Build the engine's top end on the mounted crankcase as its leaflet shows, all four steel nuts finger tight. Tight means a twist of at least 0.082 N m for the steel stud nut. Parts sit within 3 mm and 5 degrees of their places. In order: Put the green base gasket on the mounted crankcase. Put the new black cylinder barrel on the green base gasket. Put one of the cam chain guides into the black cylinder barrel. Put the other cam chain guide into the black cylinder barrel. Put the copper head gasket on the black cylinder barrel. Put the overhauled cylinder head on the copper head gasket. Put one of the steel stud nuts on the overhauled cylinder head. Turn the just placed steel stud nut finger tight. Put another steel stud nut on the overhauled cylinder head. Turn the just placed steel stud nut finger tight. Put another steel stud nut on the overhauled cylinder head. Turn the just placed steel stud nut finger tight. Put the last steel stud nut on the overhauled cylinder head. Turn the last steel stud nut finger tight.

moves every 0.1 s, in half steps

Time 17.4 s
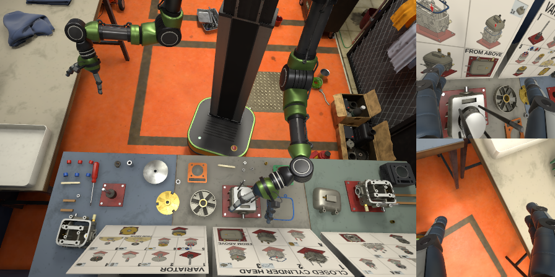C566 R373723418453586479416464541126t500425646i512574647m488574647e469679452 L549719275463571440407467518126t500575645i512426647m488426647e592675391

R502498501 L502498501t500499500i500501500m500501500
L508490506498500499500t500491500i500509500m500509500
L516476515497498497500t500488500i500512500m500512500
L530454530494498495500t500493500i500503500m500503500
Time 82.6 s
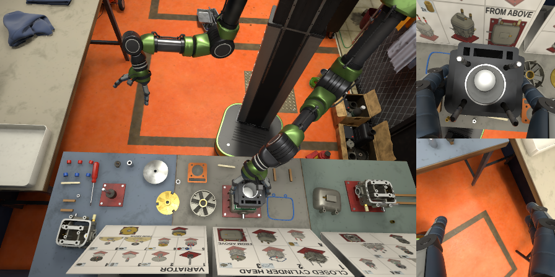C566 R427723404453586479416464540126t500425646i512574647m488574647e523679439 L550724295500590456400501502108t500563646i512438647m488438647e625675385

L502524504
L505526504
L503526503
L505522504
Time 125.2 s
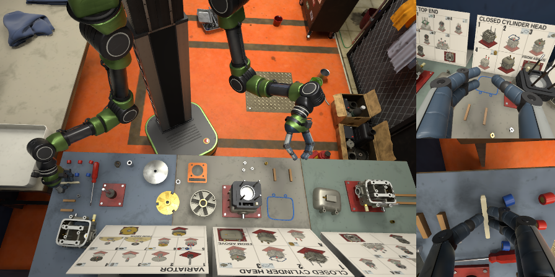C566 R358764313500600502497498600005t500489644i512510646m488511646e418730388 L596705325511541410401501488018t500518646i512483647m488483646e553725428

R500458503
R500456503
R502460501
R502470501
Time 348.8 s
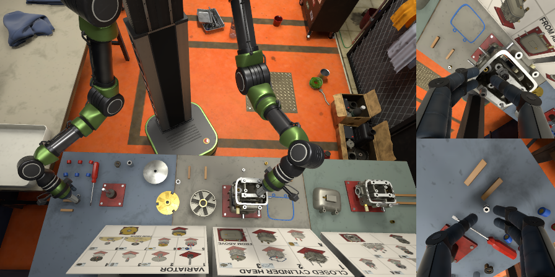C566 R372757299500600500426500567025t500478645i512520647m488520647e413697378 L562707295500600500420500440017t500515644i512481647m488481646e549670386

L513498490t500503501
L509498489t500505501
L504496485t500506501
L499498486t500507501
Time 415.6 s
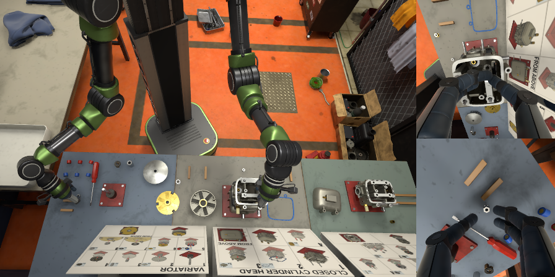C566 R372757299500600500426500567025t500478645i512520647m488520647e412697378 L556708290501600500476500403004t500513646i512501639m488481646e541675389

L495498503t500489496
L495492503t500487496i500513494
L495490503
hold
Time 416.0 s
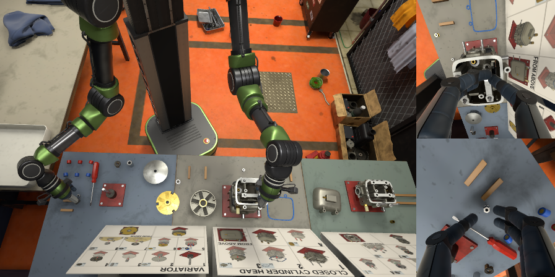C566 R372757299500600500426500567025t500478645i512520647m488520647e412697378 L556707290501600500476500403004t500513647i512501642m488481646e541675388

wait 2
L495494506
hold
Lt500498499i500502497
Lt500499500i500501499
Lt500501500i500499500m500499500
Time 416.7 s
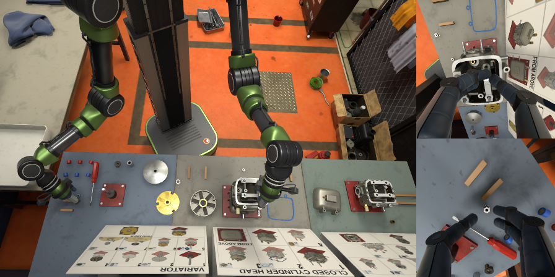C566 R372757299500600500426500567025t500478645i512520647m488520647e412697378 L556707290501600500476500403006t500514648i512499642m488481646e541675388

Lt500502500i500498501m500497500
Lt500503499i500497500m500496500
Lt500503499i500495500m500495500
Lt500505499i500486503m500497500
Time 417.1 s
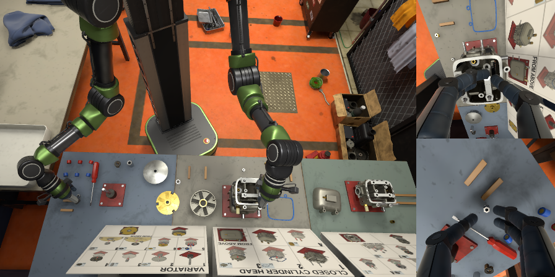C566 R372757299500600500426500567025t500478645i512520647m488520647e412697378 L556706290501600500476500403013t500517647i512497642m488477647e541675388

Lt500503499i500483504m500501500
Lt500501499i500481505m500503500
Li500492502m500505500
Li500499501m500505500
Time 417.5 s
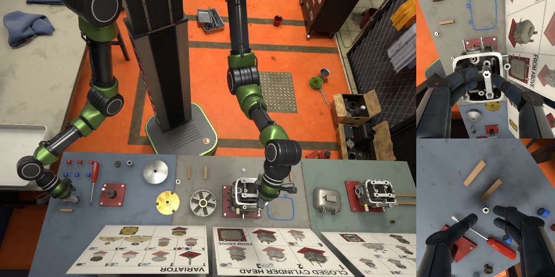C566 R371757299500600500426500568025t500478645i512520647m488520647e412697378 L555706290501600500476500403022t500519646i512480647m488480647e541675388

Lm500503500
Li500502500
L500502503
L500506503
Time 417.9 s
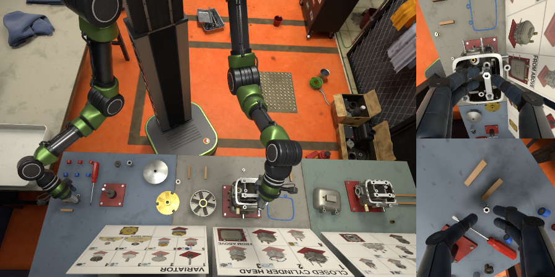C566 R371757299500600500426500567025t500478645i512520647m488520647e412697378 L555707290500600500476500403020t500519646i512482647m488482646e541675388

L499510504
L500508503
hold
hold
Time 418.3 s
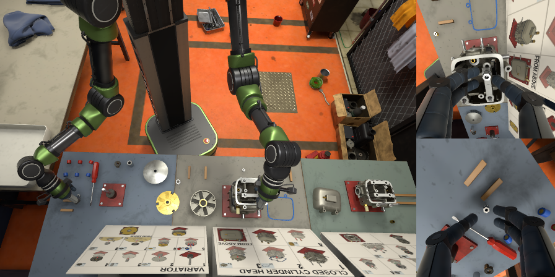C566 R371757299500600500426500567025t500478645i512520647m488520647e412697378 L555708290500600500476501403020t500519646i512482647m488482646e541675389

hold
L502498504
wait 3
Lt500491500i500508500
Lt500490500i500512499
hold
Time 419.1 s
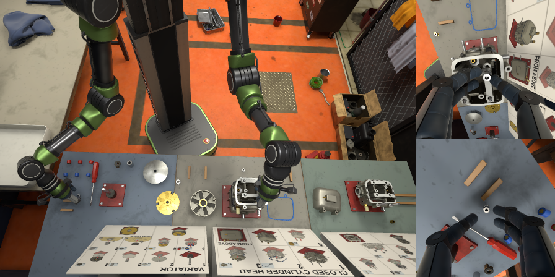C566 R371757299500600500426500567025t500478645i512520647m488520647e412697378 L555708290500600500476500403012t500514646i512488647m488482646e541675389

Lt500492499
Lt500493498i500505498
hold
Li500504498
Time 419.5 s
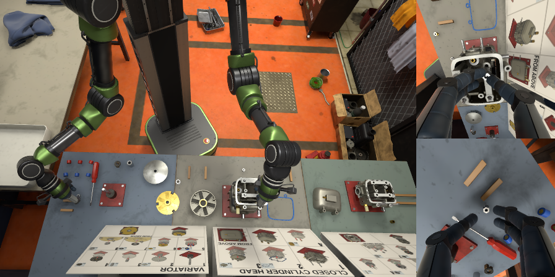C566 R371757299500600500426500567025t500478645i512520647m488520647e412697378 L555708290500600500476500403005t500510646i512492646m488482646e541675389

Lt500495497i500505498
Lt500496497
Lt500496498i500506498
hold
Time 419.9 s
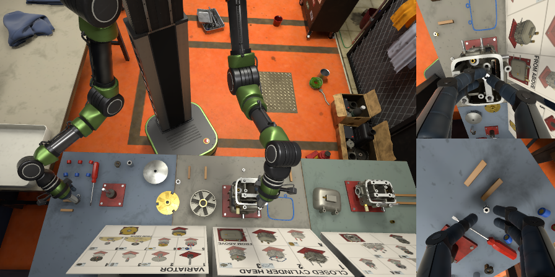C566 R371757299500600500426500567025t500478645i512520647m488520647e413697378 L555708290501600500476500403005t500510645i512493646m488482646e541675389

hold
hold
L502500504500522500500t500499500i500501500
L502500504500542500500t500498500
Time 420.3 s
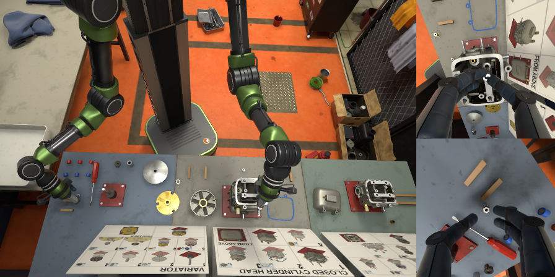C566 R371757299500600500426500567025t500478645i512520647m488520647e413697378 L555708290501600500473500404005t500510646i512493646m488482646e542675388

L502500504499540502500t500496500
L502500504t500494499i500502499
Lt500492498i500504498
Lt500490496i500506497
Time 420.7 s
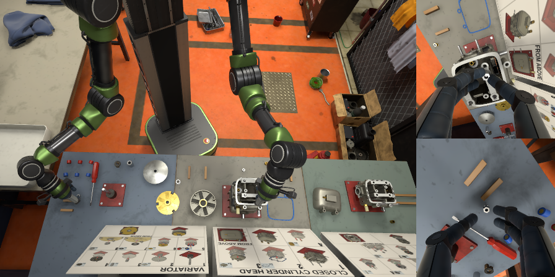C566 R371757299500600500426500567025t500478645i512520647m488520647e413697378 L555708290500600500457500410007t500511647i512491647m488482646e543674388

hold
hold
L504502508501538498500t500497498i500507498
L505500509501572498500t500496496i500511496
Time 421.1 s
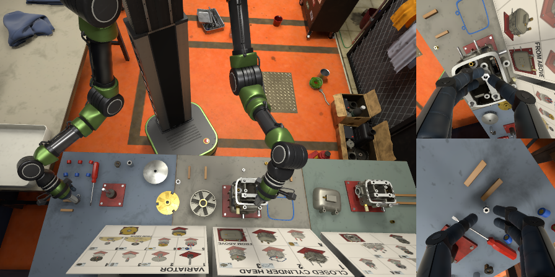C566 R371757299500600500426500567025t500478645i512520647m488520647e412697378 L555708290501600500447500415009t500513647i512490647m488482646e543673387

L504500508502568501500t500494495i500515495
Lt500489494i500516494
Lt500490496i500514494
L500500503500504500500t500489498
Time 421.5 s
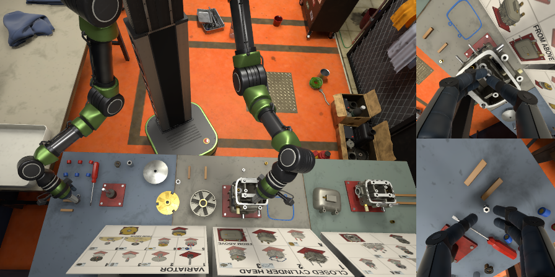C566 R372757299500600500426500567025t500478645i512520647m488520647e413697378 L556708291500600500429500430004t500509644i512494646m488482646e546670385

Lt500489500i500512494
Lt500490500i500511493
Lt500491500i500510494
Lt500494498i500509494
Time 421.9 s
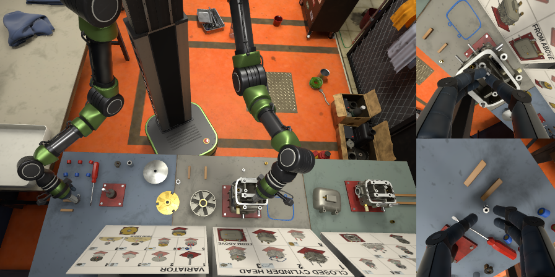C566 R371757299500600500426500567025t500478645i512520647m488520647e412697378 L555707291500600500428500431003t500508648i512492645m488482647e546670385

Lt500497496i500508496
Lt500501495i500510496
Lt500503496i500510498
Lt500500495i500511498
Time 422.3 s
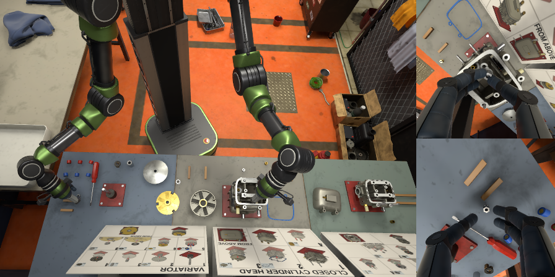C566 R372757299500600500426500567025t500478645i512520647m488520647e412697378 L556708291500600501428501430006t500512644i512494645m488482646e546670385

Lt500497497i500511499
Lt500493499
Lt500489501i500508498
Li500508496
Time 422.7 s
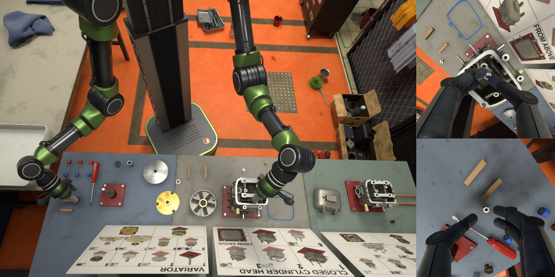C566 R371757299500600500426500567025t500478645i512520647m488520647e412697378 L556707291501600500428501430008t500512646i512492648m488482646e546670385

Lt500490499i500507495
Lt500497498i500505497
Lt500502498i500503499
Lt500504498i500502500m500498500
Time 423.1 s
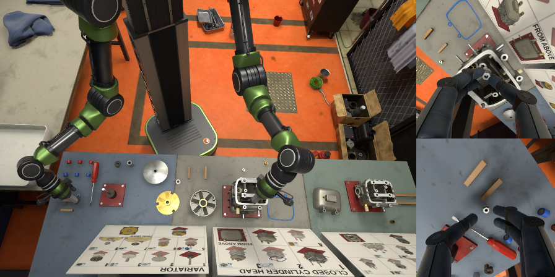C566 R371757299500600500426500567025t500478645i512520647m488520647e412697378 L556708291500600500428501431010t500513646i512490648m488482646e546670384

Lt500505499i500501500m500496500
Lt500505500i500498500m500495500
Lt500505500i500490499m500496500
Li500487499m500499500
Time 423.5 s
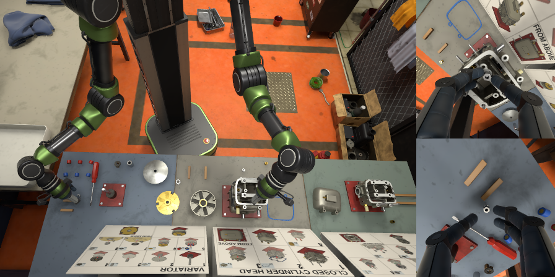C566 R371757299500600500426500567025t500478645i512520647m488520647e412697378 L556708291500600500428501430019t500518645i512486647m488477647e546670385

Li500488499m500503500
Li500496500m500504500
Li500501500
L503498500500476500500
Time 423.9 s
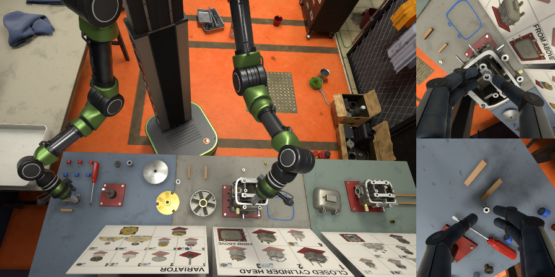C566 R371757299500600500426500567025t500478645i512520647m488520647e412697378 L556708291500600500429500430022t500519645i512480646m488481647e546670385

L501496496500442500500t500501501i500502500
L502496491500416500500
L502496491498404499500
L504496493497424500500t500499499
